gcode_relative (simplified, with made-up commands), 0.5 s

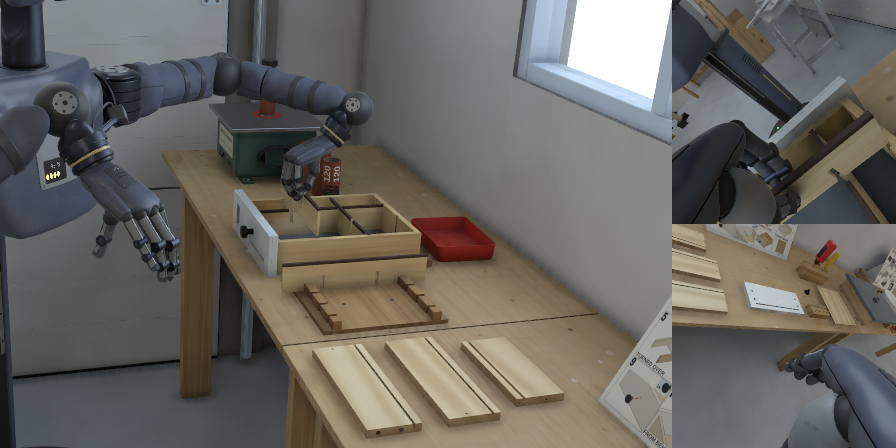R 456 -274 275, 0 0 -100, 100 0 0, 96, tips 15 -12 123, 21 106 124, 4 106 125, -13 107 122, -28 104 102. L 343 516 123, -1 -8 -100, 79 61 -6, 2, tips 15 -36 124, 21 -54 125, 4 -53 125, -12 -53 121, -27 -51 109. Camera 1148 -1306 799, -34 87 -35, 92 39 7

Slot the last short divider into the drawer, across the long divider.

T2 G91 G1 X0.0 Y0.4 Z-11.5 A0.0 B0.0 C0.0 S0.0
